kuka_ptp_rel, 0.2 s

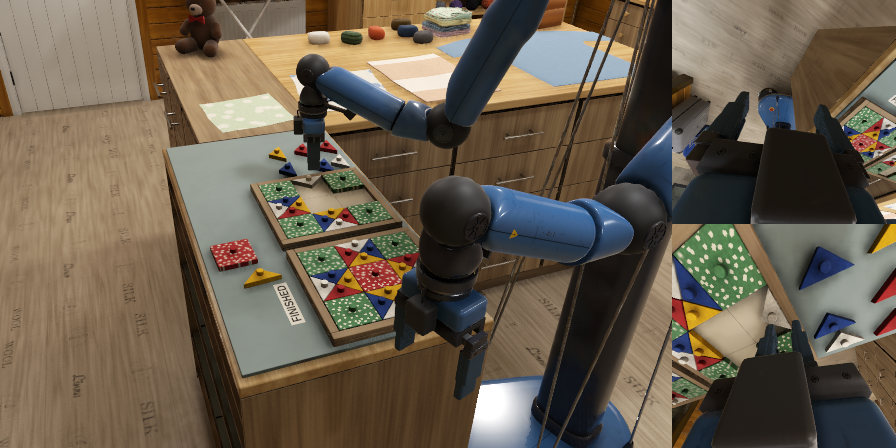R joints 59 14 97 0 -111 -25, 300 -586 949, 0 0 -100, -57 -82 0, 23. L joints -10 39 76 0 -114 10, 632 118 1052, 0 0 -100, 0 -100 0, 94. Torso joints 776. Base. Camera 1080 471 1610, -53 -66 -54, -78 62 2

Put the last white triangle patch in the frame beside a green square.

R: PTP_REL {A1 5.45, A2 -0.70, A3 1.21, A4 -0.13, A5 -0.58, A6 -3.51}
